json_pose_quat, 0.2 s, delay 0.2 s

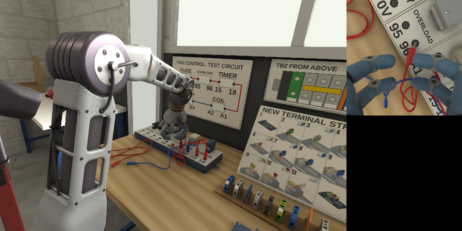R 791 160 903, 14 25 -96, 89 -46 1, 21, tips 18 -18 130, 18 19 130, -18 19 130, -18 -19 131. Base. Camera 247 -312 1246, 72 62 -32, 66 -75 5
{"arm": {"position": [0.791, 0.160, 0.903], "rotation": [0.072, -0.845, -0.515, -0.124], "gripper": 0.021, "thumb": [0.018, -0.018, 0.130], "index": [0.018, 0.019, 0.130], "middle": [-0.018, 0.019, 0.130], "ring": [-0.018, -0.019, 0.131]}, "base": [0.000, 0.000, 0.000]}

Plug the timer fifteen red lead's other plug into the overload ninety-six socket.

{"arm": {"position": [0.794, 0.154, 0.903], "rotation": [0.076, -0.899, -0.390, -0.183], "thumb": [0.018, -0.019, 0.131], "middle": [-0.018, 0.018, 0.131]}}
